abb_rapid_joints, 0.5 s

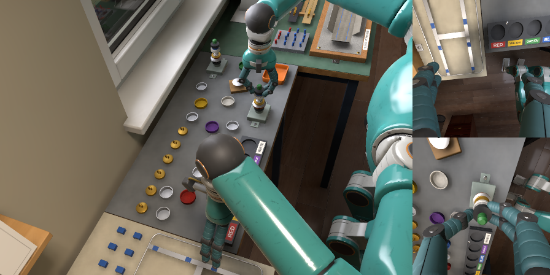R joints 127 42 -71 98 100 -96 -117, 473 9 108, 0 0 -100, -93 -38 0, 19, tips 0 -19 145, 12 17 146, -12 17 146. L joints -51 93 103 115 111 -104 115, 331 459 175, 0 0 -100, 0 -100 0, 126, tips 0 75 145, 12 -74 147, -12 -74 147. Torso joints 307. Base. Camera 154 717 834, 39 -51 -77, -86 -50 -11
T_ROB_R: MoveAbsJ [127.1,42.2,-70.8,97.9,100.0,-95.9,-117.3], vmax, fine, tool0;
T_ROB_R: g_MoveTo 18.8;
T_ROB_R: Set_thumb [0.0,-18.7,145.1];
T_ROB_R: Set_index [11.5,17.0,146.5];
T_ROB_R: Set_middle [-11.5,17.5,146.5];
T_ROB_L: MoveAbsJ [-50.8,92.5,102.8,115.2,111.2,-103.7,114.7], vmax, fine, tool0;
T_ROB_L: g_MoveTo 126.1;
T_ROB_L: Set_thumb [0.0,75.1,145.4];
T_ROB_L: Set_index [11.5,-74.1,146.5];
T_ROB_L: Set_middle [-11.5,-74.1,146.5];
Set_torso [307.2];
Set_base [0.0,0.0,0.0];

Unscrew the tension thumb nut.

T_ROB_R: MoveAbsJ [126.1,41.4,-68.6,97.6,99.4,-97.9,-162.4], vmax, fine, tool0;
T_ROB_R: g_MoveTo 24.3;
T_ROB_R: Set_thumb [0.0,-21.8,145.4];
T_ROB_R: Set_index [11.5,20.2,147.0];
T_ROB_R: Set_middle [-11.5,20.9,146.9];
T_ROB_L: MoveAbsJ [-50.6,92.5,103.2,115.1,111.4,-104.1,114.7], vmax, fine, tool0;
Set_torso [304.7];
Set_base [0.0,-0.1,0.0];
